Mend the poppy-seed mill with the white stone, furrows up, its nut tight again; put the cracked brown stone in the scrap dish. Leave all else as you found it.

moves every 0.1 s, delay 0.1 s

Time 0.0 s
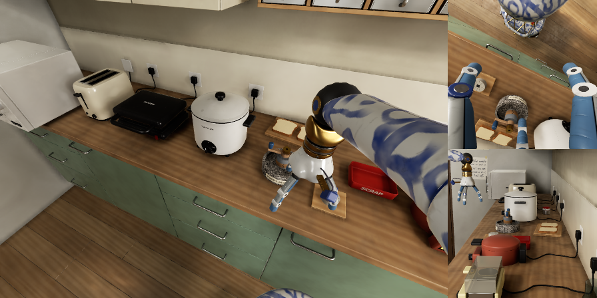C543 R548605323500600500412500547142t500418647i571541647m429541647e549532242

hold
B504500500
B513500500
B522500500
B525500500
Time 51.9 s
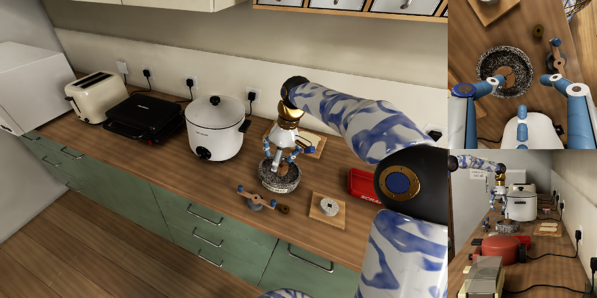C543 R547621367499600500401499489068t500458646i536521646m464521646e562548286

R516502518
R511502512
R506501506
hold
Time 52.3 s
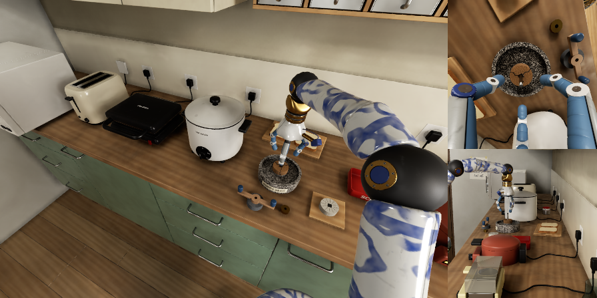C543 R554622374499600500401499489068t500458646i536521646m464521646e564555293

R500499500
hold
R500502500
R500511500
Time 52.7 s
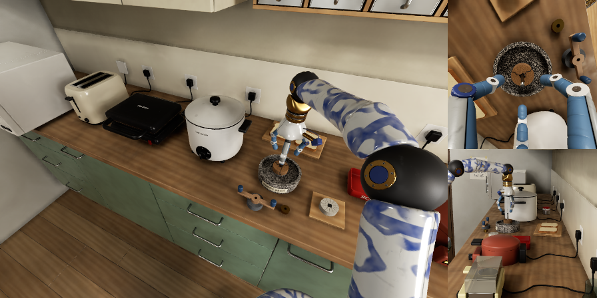C543 R554622375500600500401500489068t500458646i536521646m464521646e564555293

R500521500
R500529500
R500532500
R500526500
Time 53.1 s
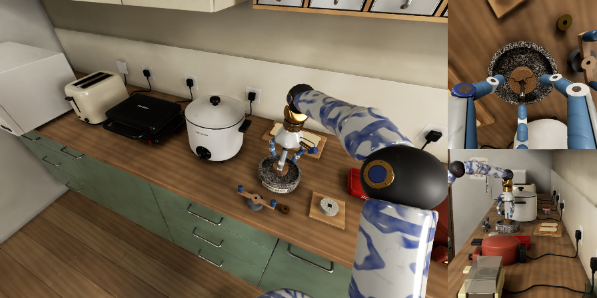C543 R554632375500600500401500489068t500458646i536521646m464521646e565556294

R500517500
R500509499
R501503500
hold
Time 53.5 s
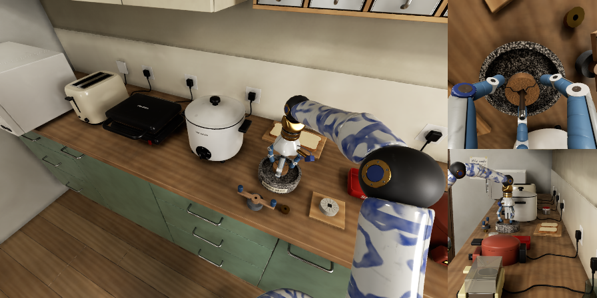C543 R554639375500600500401500489068t500458646i536521646m464521646e566558295

R500500500
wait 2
Rt500502500i498499500m502499500
R500500500500501500500t500508500i493496500m507496500
Rt500508500
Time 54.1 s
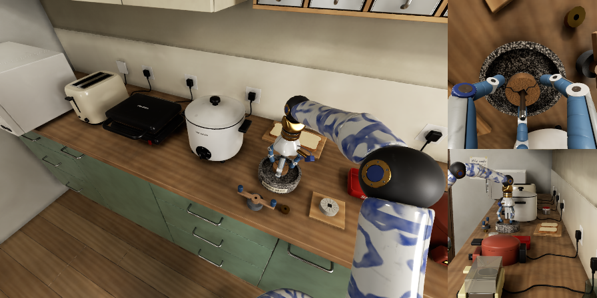C543 R554639375500600500401500489066t500459646i536520646m464521646e566558295

Rt500506499i492496498m508495498
R500500500500501500500t500499500i500501500m501500500
Rt500506499i493496499m507496499
Rt500516496i482489494m518490494
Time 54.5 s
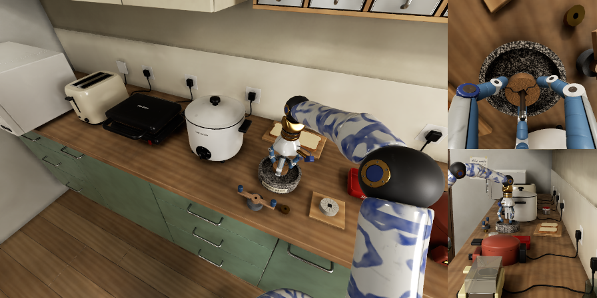C543 R554639375500600500400500491056t500464646i531518646m469518646e566558296

R500497499t500524492i471483487m529484487
R500485499t500523491i471483486m529484486
R500471500t500523491
R500460500500499500500
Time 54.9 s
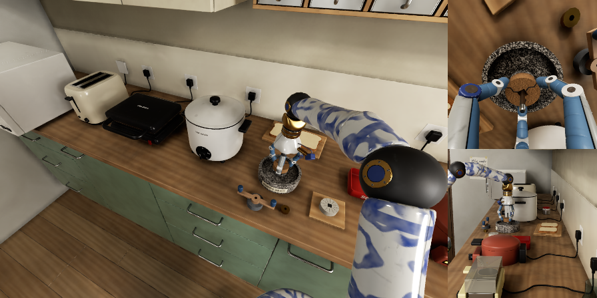C543 R554635375500600500400500491051t500467646i530517646m471517646e566557295

R502455499
R514462497500506500500
R528475494500514500500
R542490491500516500500
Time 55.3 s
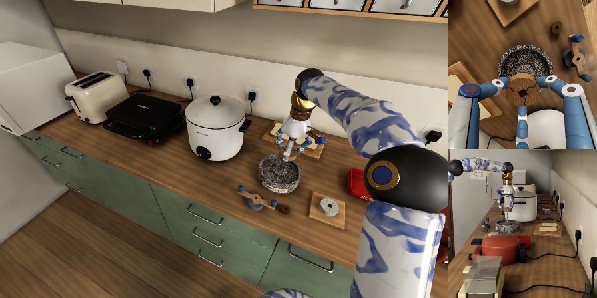C543 R558618374500600501400500497051t500467646i530517646m471517646e565554292

R550500489500516500500
R554504488499517500500
R554505488499517500500
R554505488500516499500
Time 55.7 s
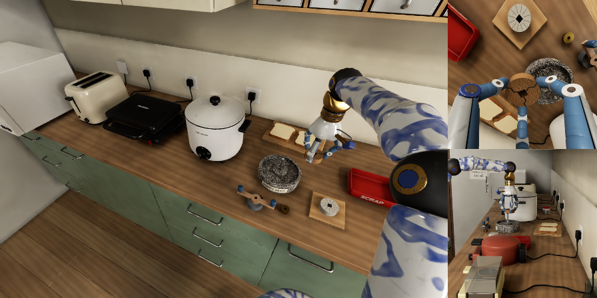C543 R580618369499600500403499523051t500467646i530517646m471517646e571553288

R554505488500516499500
R554504488500516500500
R554505488500516500500
R554505488500516499500
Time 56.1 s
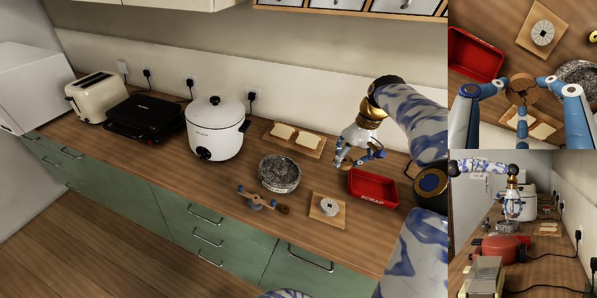C543 R605620364499600500411499546051t500467646i530517646m471517646e579554286

R553505489500517499500
R552508489500517500500
R549513490500517500500
R537521492500517499500
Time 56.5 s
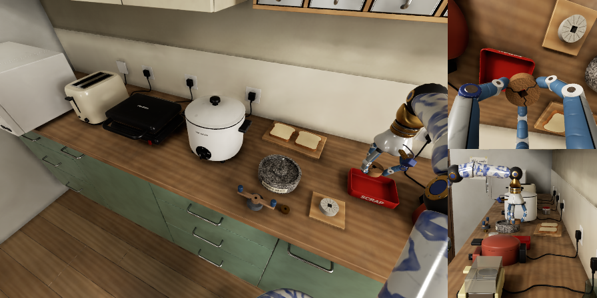C543 R628624359499600500426499567051t500467646i530517646m471517646e588560287

R524528495500515499500
R511526497500511499500
R504520499500507499500
R501510499500504500500
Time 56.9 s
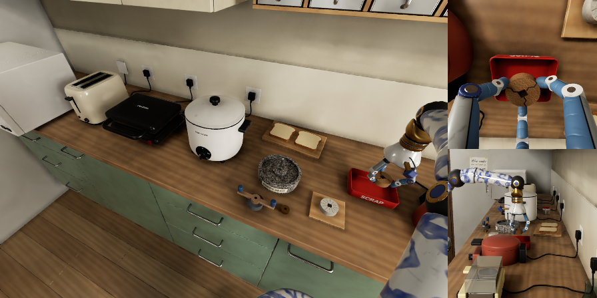C543 R637635357500600500441500581051t500467646i530517646m471517646e594566288

R500502500
hold
R499499500
R499501500
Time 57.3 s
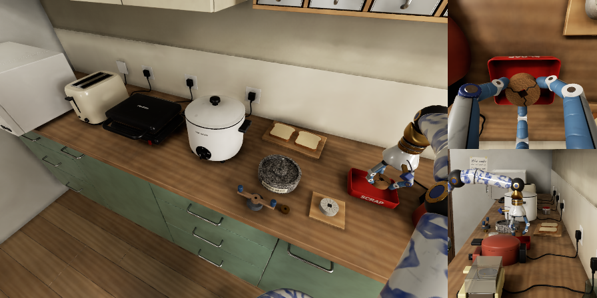C543 R637637357500600500443500582051t500467646i530517646m471517646e594567288

R499511501
R499521501
R500525501
R500523500
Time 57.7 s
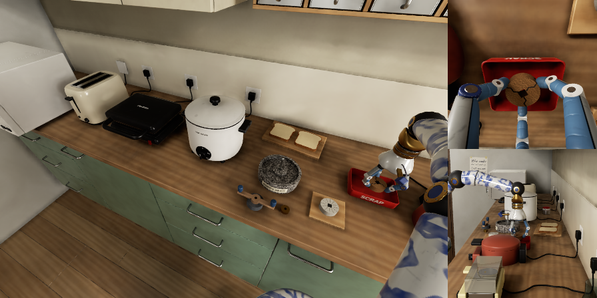C543 R637643358500600500443500582051t500467646i530517646m471517646e595568289

R500519500
R500514500
R500507500
hold
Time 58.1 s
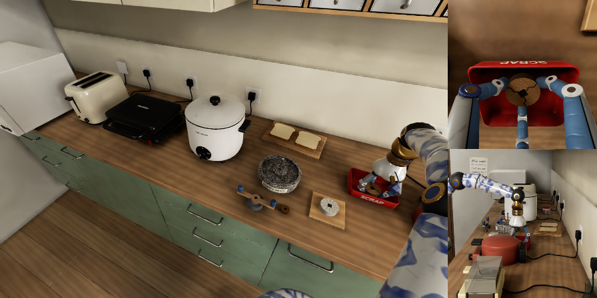C543 R637651358500600500443500582051t500467646i530517646m471517646e596570290

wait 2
R500501500t500512497i485490495m515492495
R500501500500499500500t500499500i499500500m501500500
Ri501500500m499500500
R500501500500499500500t500499500i501501500m499501500
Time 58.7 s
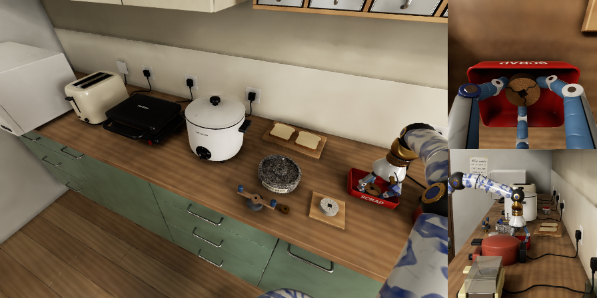C543 R637651358500600500442500581054t500465646i531518646m470517646e596570290

Rt500499500i501501500m499501500
R500497500t500498500i502501500m498501500
R500484500t500494500i505503500m494503500
R500470500m495503500
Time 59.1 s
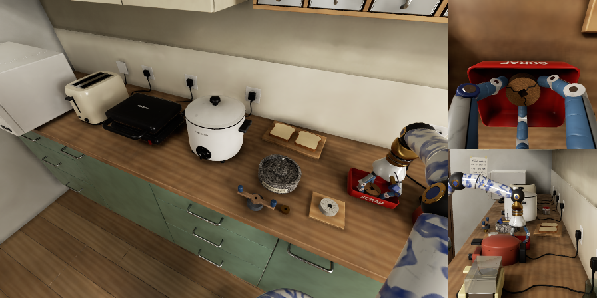C543 R637650358500600500441500581058t500463646i533519646m468519646e596570289

R499466499500494500500i503501500
R497469498500487500500
R491477496500484500500
R483486493500483500500
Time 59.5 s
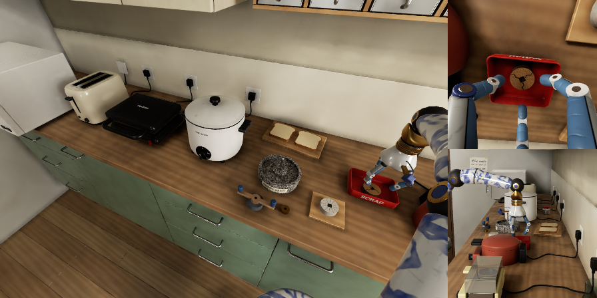C543 R636636357500600500432500573067t500459646i536521646m464521646e594566288

R475494491500483500500
R470501489499483500500
R468503488499483500500
R468503487500483501500
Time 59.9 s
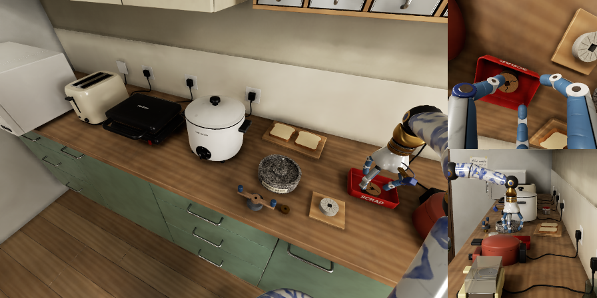C543 R625635353501600500415501553067t500459646i536520646m464521646e589557282

R468503487500483501500
R469503487500483500500
R468503488499483500500
R468503487499483501500e491489486
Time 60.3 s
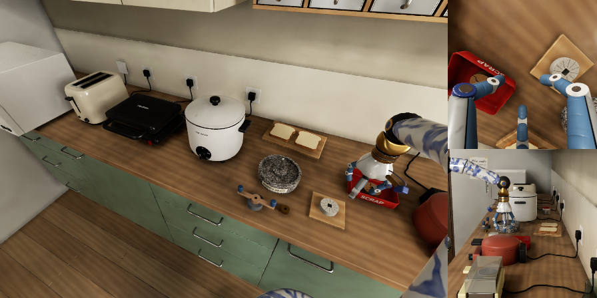C543 R611636347501600501404501528067t500459646i536520646m464521646e583549275

R468503488500483501500
R470503488500483501500
R472503489499485500500
R476503491499487500500
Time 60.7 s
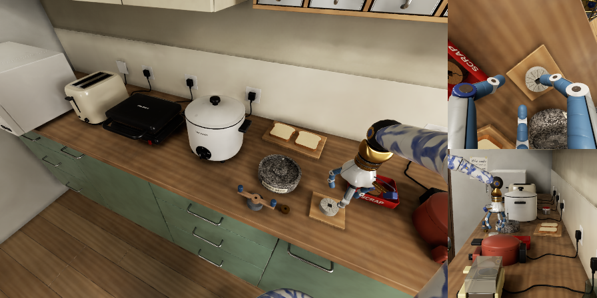C543 R597637342500600501400500503067t500459646i536520646m464521646e578544269

R483502493500490501500
R489501496500494501500
R494500498
R498500499500499500500
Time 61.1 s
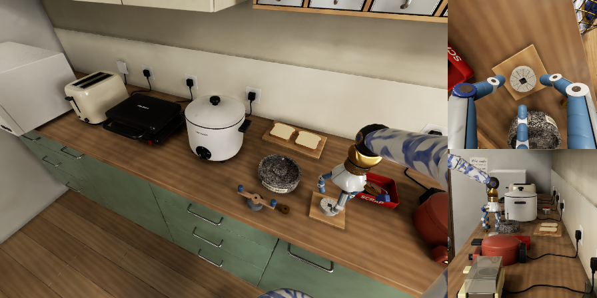C543 R590638340500600500401500490067t500459646i536520646m464521646e575541266

hold
hold
hold
R500512500
R501524500
